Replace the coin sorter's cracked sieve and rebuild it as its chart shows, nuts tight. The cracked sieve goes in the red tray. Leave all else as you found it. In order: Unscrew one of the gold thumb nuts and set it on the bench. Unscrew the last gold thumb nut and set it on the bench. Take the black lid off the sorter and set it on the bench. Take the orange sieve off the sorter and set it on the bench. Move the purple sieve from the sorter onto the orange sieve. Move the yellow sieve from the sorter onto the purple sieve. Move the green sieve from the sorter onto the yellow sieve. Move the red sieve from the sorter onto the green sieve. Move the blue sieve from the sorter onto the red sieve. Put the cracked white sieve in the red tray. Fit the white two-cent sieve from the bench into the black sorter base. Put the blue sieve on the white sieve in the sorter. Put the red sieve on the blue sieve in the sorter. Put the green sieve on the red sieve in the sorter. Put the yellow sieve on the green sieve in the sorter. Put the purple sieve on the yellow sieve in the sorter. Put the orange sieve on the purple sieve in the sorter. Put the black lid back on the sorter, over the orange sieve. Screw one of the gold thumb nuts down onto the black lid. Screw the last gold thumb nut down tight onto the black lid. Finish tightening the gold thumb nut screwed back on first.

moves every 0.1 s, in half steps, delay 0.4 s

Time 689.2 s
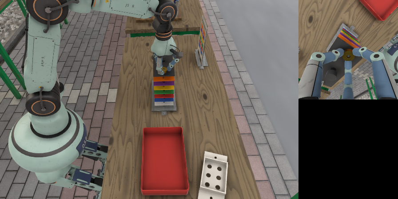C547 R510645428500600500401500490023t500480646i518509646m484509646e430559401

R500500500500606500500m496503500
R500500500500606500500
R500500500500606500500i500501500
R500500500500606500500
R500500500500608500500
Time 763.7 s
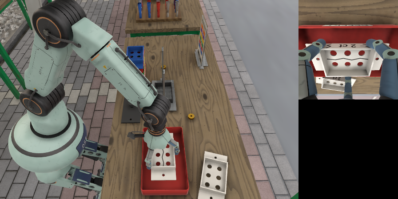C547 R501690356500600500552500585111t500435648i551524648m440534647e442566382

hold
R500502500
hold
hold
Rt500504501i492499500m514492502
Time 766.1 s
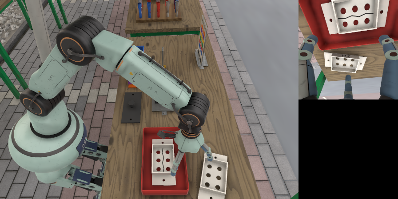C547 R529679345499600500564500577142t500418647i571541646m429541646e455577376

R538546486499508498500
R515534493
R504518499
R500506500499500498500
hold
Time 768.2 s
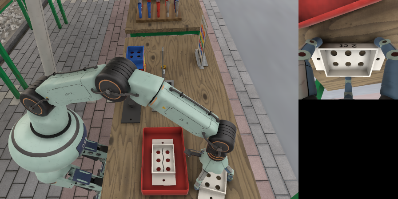C547 R548702339500600500573500568125t500429647i561535647m439536647e474605368

Rt500501501i494498501m513493502
Rt500511502i489495502m519489502
Rt500511502i486493501m518490502
hold
hold
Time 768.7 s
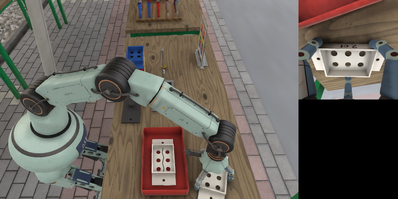C547 R548702339500600500573500568120t500428647i554530647m439535646e474605368

R500482500m518490501
R499462502
R495436510499498498500
R491414524500494500500
R483406541500494500500
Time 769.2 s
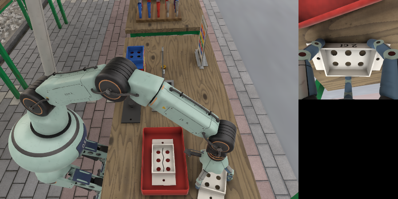C547 R548701339500600500573500568112t500433648i552525648m441534647e474605368

R479410554500494500500
R474416566500492500500
R471420576501492502500
R468428581501494502500
R468432581500494500500
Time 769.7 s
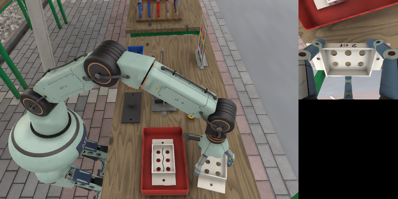C547 R546681345501600500571500570112t500433648i552525648m441534647e468593372

R467436583500492500500
R466440588501494502500
R465444590502494501500
R465446590502492501500
R463446593501492502500
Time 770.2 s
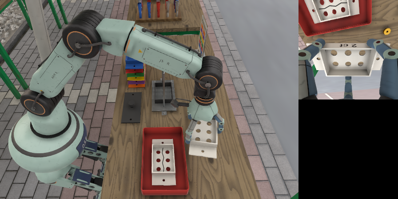C547 R538661366501600499566500575112t500433648i552525648m441534647e456577383

R466450594500494500500
R464454595500494500500
R463456593502494501500
R462460595502494501500
R463464597501492502500
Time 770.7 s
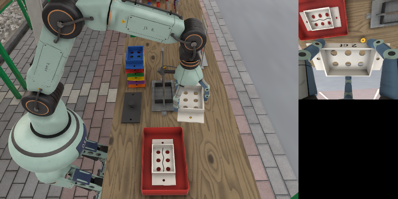C547 R528646391500600499561500579112t500433648i552525648m441534647e444566393

R463468599500492500500
R461472600502494499500
R460480602502494501500
R461490600502492501500
R467510590
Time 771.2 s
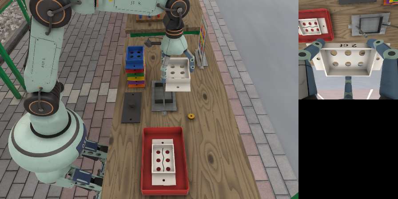C547 R517635417500600499556501583112t500433648i552525648m441534647e434561399

R472526573502494499500
R484536545
R493536519
R499522502
hold
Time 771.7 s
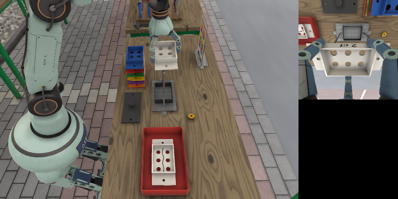C547 R507633443500600500551500586112t500434648i552525648m441534647e430559404

hold
hold
R500502500
R501504502500504500500
R501508504
R501508502
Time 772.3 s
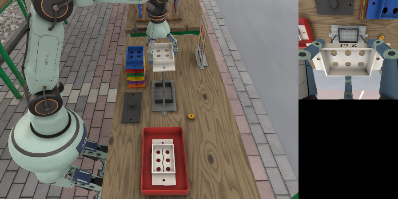C547 R506639448500600500550500587112t500434648i552525648m441534647e431560405

R500508500
R500508500
R500510500
R500510500
R500510500
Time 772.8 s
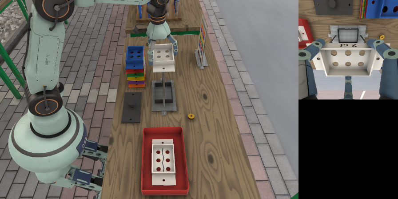C547 R506641448500600500551500586112t500434648i552525648m441534647e431560406

R500510500
R500508500
R499508498
R499510498
R500510500
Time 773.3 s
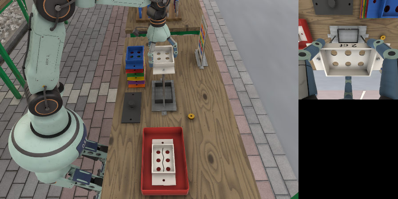C547 R506644448500600500551500586112t500434648i552525648m441534647e432561406

hold
R500502500
hold
hold
R500500500
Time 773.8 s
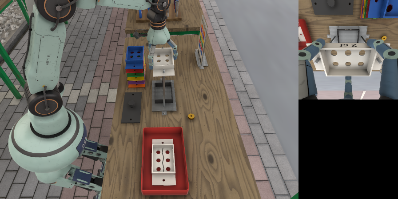C547 R506646448500600500551500586112t500434648i552525648m441534647e432561406

R500508500
R500524500
R500546500
R500570500
R500584500
R500592500
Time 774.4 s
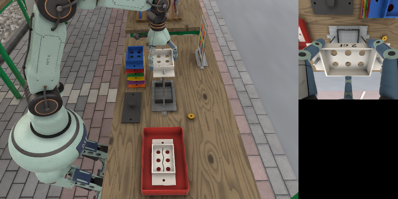C547 R506648448500600500551500586112t500434648i552525648m441534647e433561406

R500594500
R500596500
R500590500
R500580500
R500564500500502500500
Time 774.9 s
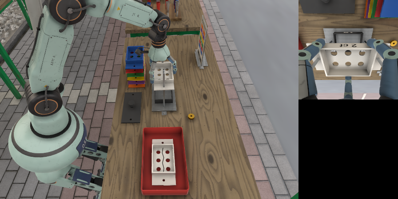C547 R506669448500600500551500586112t500434648i552525648m441534647e438564409

R500542500
R500520500
R500506500
hold
hold
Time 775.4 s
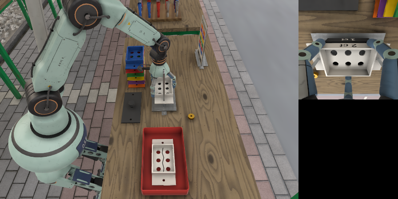C547 R506691448500600500552500586112t500434648i552525648m441534647e448571414

Rt500503500i494500500m508494501
R500498500t500501500i500500501m500500501
Rt500498500i502501500m498501500
R500494500t500495500i504502500m497502500
R500482500t500489499i513510499m492505500
R500466500t500486499i519515499m489506500
R500442500t500490499i514513499m493504500
R498422501
R497408503
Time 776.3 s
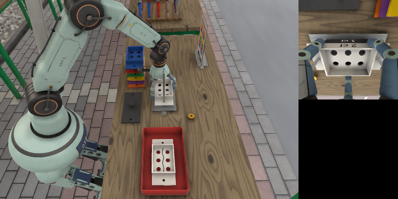C547 R506692448500600500552500585117t500431648i554525648m439536647e449572414

R495400506
R491400511
R484402517
R475408527
R467414537
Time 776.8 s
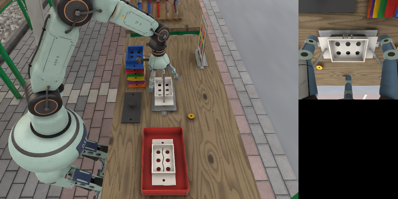C547 R505675448500600500552500585142t500418647i572540647m429541647e441566411

R459424550
R450442561
R440466571
R437488574
R437510576
